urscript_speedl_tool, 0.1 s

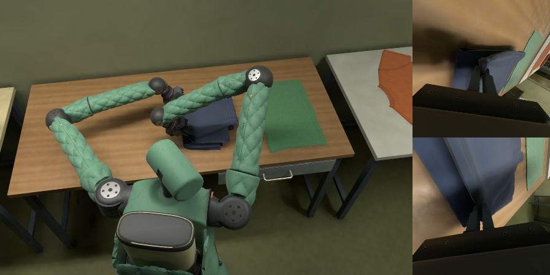R -106 1463 1129, 64 76 9, 76 -65 0, 7. L -134 1463 1331, 64 76 9, 75 -65 11, 8. Base. Camera 1656, -1 80 60, 100 2 0

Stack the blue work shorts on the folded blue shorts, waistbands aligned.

speedl(in_tool([-0.007, -0.043, -0.009, -0.14, 0.00, -0.01]), a=5) # right
rq_move(239) # right
speedl(in_tool([-0.009, -0.034, -0.020, -0.08, -0.02, -0.01]), a=5) # left
rq_move(242) # left
set_base([0.000, 0.000, 0.00])
